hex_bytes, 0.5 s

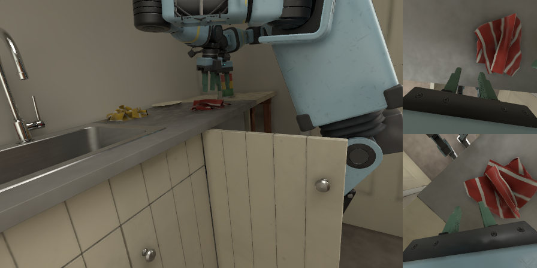R 103 68 1067, 3 100 -3, -86 1 -52, 41. L 26 52 896, -14 98 12, 64 0 77, 40. Base. Camera 1064, -3 26 96, 99 12 0

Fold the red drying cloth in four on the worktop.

9C08A498980178F6D0A157D36918198397E7710A30800800800
